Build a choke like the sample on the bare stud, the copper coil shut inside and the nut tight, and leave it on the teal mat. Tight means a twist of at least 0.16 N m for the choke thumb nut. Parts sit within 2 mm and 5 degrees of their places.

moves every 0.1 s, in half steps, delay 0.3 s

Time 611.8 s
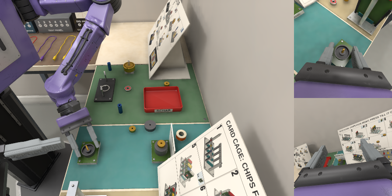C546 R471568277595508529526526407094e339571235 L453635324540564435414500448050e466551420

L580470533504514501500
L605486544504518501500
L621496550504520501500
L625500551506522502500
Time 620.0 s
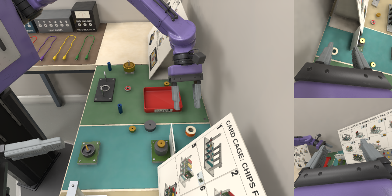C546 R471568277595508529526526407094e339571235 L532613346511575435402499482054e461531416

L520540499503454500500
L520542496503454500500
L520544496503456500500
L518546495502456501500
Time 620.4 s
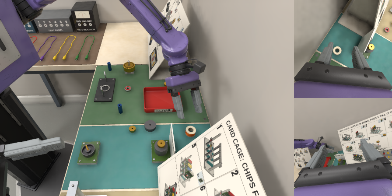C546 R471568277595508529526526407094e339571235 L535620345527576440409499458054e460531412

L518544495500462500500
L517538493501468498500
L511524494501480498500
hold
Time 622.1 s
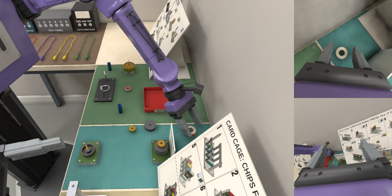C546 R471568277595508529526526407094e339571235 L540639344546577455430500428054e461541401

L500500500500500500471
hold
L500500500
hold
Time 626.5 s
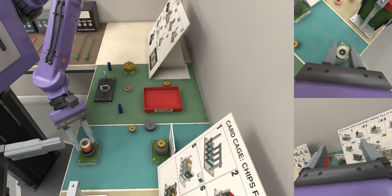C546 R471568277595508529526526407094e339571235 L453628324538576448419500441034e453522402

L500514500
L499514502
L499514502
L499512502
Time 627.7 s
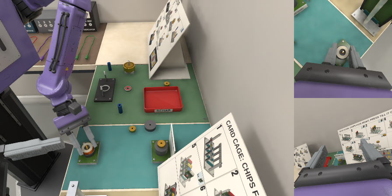C546 R471568277595508529526526407094e339571235 L453635324538576448419500441034e455527400

L499500502500500500514
L499500502502500501510
hold
L500500500
hold
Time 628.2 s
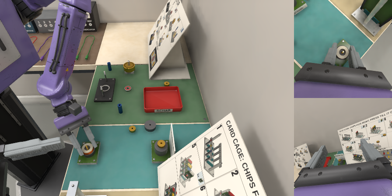C546 R471568277595508529526526407094e339571235 L453635324538576448419500441047e456528400

hold
L502486501e495486503
L505468504500500500516e486472509
L516438509500496500500e478444531
L531418516500492500500e471430549
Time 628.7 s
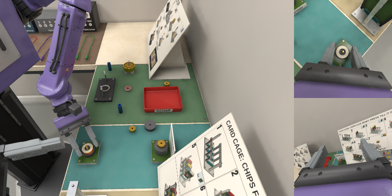C546 R471568277595508529526526407094e339571235 L453635324538577448419500441044e455527400

L557414529500490500500e472430566
L582430543502488501500e476442572
L603460553502486501500e489466570
L616486559502484501500e500488561
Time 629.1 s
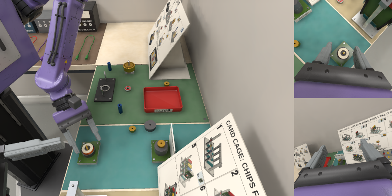C546 R471568277595508529526526407094e339571235 L456625326539577449421500439060e451517406

L620510560502482501500
L620524560502482501500
L616538559503482503500
L613546559502482501500
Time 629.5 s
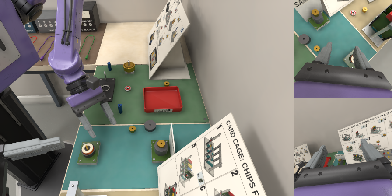C546 R471568277595508529526526407094e339571235 L472619334542577453426500433060e450514417

L607554557502484501500
L598558552502486501500
L576554540502490501500
L551544526
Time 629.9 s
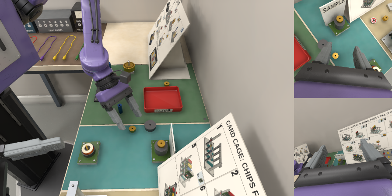C546 R471568277595508529526526407094e339571235 L491625344546578458433499426060e455520422

L525526514501496498500
L510512506
hold
hold
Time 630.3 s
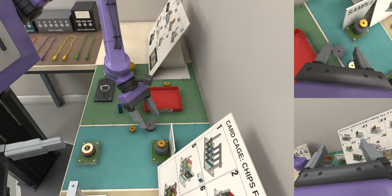C546 R471568277595508529526526407094e339571235 L503633351547579461437499423060e459527423

hold
L500506500
L500514500
L500530500
L500540500
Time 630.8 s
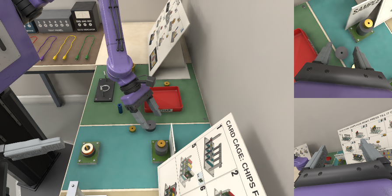C546 R471568277595508529526526407094e339571235 L504634351548579462437500422060e459527423

L498540499e514534499
L500530500e510526498
L500518500e505514497
Le503508500
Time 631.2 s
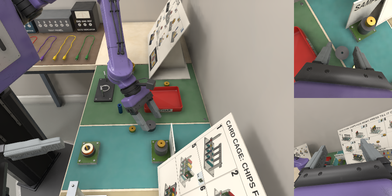C546 R471568277595508529526526407094e339571235 L504639351548579462437500422060e461532423

hold
L500500500500500500472
hold
hold
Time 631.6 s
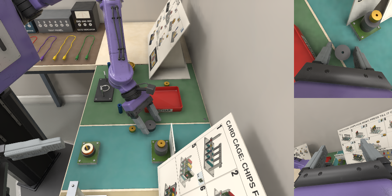C546 R471568277595508529526526407094e339571235 L504642351548579462437500422060e462534423

hold
hold
hold
L498482499
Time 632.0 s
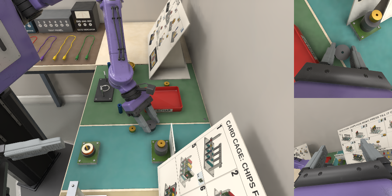C546 R471568277595508529526526407094e339571235 L504642351548579462437500422041e462534423

L494464498
L477444487500504500500
L452436476500508500500
L419438458500512500500e472442483
L396446446500516500500e471448475
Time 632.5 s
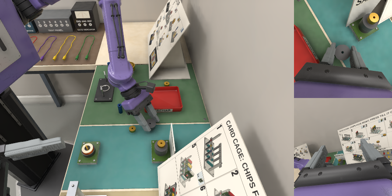C546 R471568277595508529526526407094e339571235 L503638351548579462437500422041e460530423

L378458438500518500500e475458465
L374468434500520500500e479468460
L370476433499520502500e481476454
L370484433499522502500
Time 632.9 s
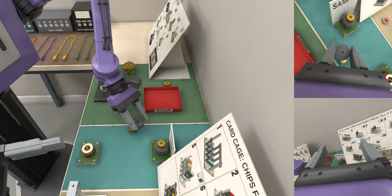C546 R471568277595508529526526407094e339571235 L489628343545579458431500427041e456522420

L371492435499520502500
L377498437500518500500
L400506450500514500500
L428512464
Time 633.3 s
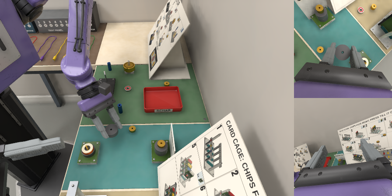C546 R471568277595508529526526407094e339571235 L468625332540579453423500436041e453518412

L461512481
hold
hold
hold
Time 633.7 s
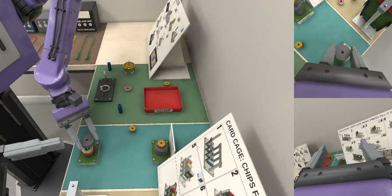C546 R470568277595508529526526407094e339571235 L454626324537579451420500440041e452520403

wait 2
L500502500
L500504500
L500508500
L500510500
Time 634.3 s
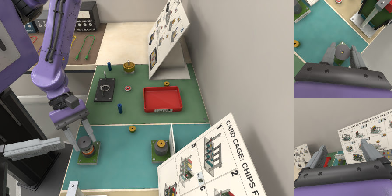C546 R471568277595508529526526407094e339571235 L453627324537579450420500441041e452520403

L500512500
L500510500
L500508500
L499508502
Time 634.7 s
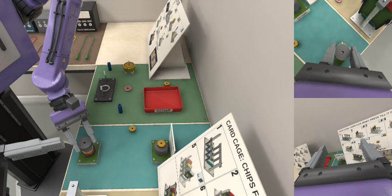C546 R471568277595508529526526407094e339571235 L453628324537579451420500440041e453521402

L499510502e501502496
L499512502e501506493
L500512500e501508493
L500514500e505508497
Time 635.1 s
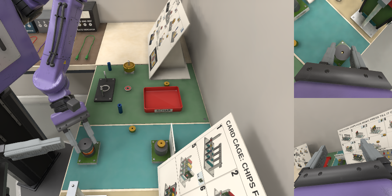C546 R471568277595508529526526407094e339571235 L453630324537579451420500441041e453523402

L500512500e504510495
L500510500e504508495
L500510500e504508495
L500512500e504510495
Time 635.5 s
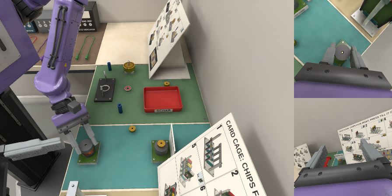C546 R471568277595508529526526407094e339571235 L453632324537579451420500440041e454524401

L499514502e504510495
L500512500
hold
L500502500
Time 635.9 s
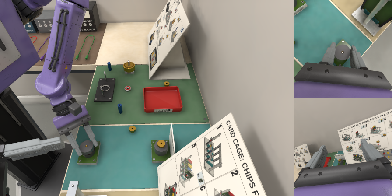C546 R471568277595508529526526407094e339571235 L453634324537579451420500441041e454526400

hold
hold
L500500500500500500514
L500500500500500500509
hold
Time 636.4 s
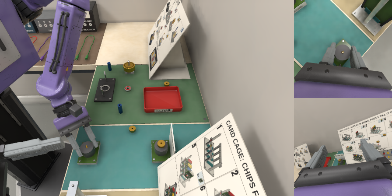C546 R471568277595508529526526407094e339571235 L453635324537579451420500441041e455526399

hold
hold
hold
L500486500
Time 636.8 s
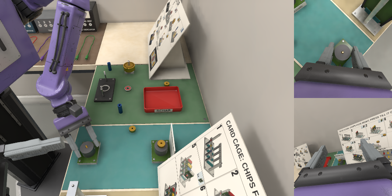C546 R471568277595508529526526407094e339571235 L453635324537579451420500441050e455526399

L503470503502500501500
L509446511506494508500
L520432523514488515492
L535440539520482523500
L550458549523478525500
L560482556526476528500
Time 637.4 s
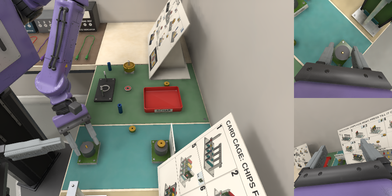C546 R471568277595508529526526407094e339571235 L454630325536580452421499439050e452520403

L563500555525476530500
L563514553526476531500
L561524551526476531500
L561532551527476529500
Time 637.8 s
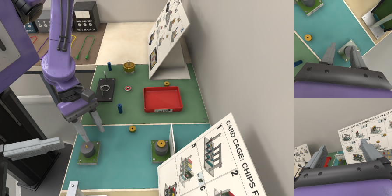C546 R470568277595508529526526407094e339571235 L462623333529590467429497430042e447512408

L563536550527476529500
L567544548526476528500
L568546544524478527500
L562544536520482523500
